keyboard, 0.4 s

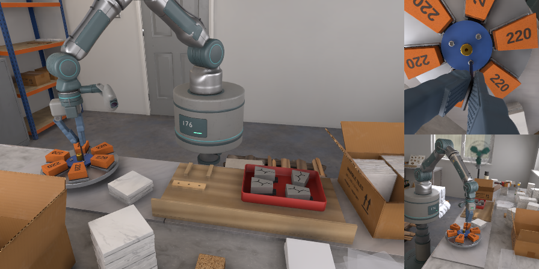R -411 416 844, 1 100 1, 95 -1 30, 4. Base. Camera 1353, 0 42 91, 100 1 0

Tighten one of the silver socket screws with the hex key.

> a6 s1 e46 x4
